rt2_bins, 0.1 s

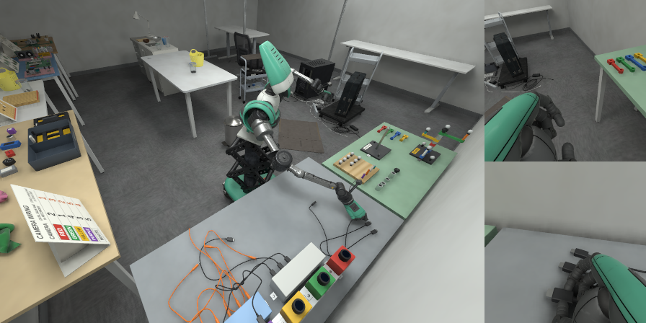R 737 -391 788, 33 37 -87, 74 -67 0, 6, tips 19 31 107, 18 60 109, 6 45 63, -10 42 56, -22 42 51. L 440 470 990, 44 -20 -88, -42 -91 0, 14, tips 17 -27 107, 17 -68 108, 6 -43 74, -10 -40 66, -21 -39 59. Base. Camera 362 -1226 1748, -27 69 -68, 92 39 2

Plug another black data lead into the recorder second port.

0 123 123 136 127 128 117 255 128 128 128 128 128 128 128 128 128 128 128 128 128 128 128 128 128 128 128 128 128 219 128 128 128 128 128 128 128 128 128 128 128 128 128 128 128 128 128 128
